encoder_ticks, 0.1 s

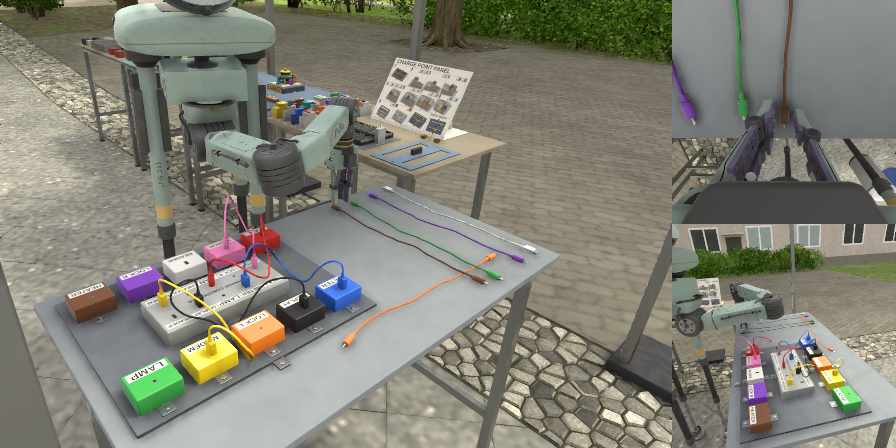R joints -8 95 -78 133 -78 95 -59, 315 330 49, 0 0 -100, 35 -94 0, 24. Torso joints 618. Base. Camera 1501 -171 628, -82 34 -46, 37 93 3
1959,3130,1159,3561,1161,3131,1381,24,618,0,0,2048

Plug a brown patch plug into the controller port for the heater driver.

1962,3114,1125,3571,1126,3116,1378,24,618,0,0,2048
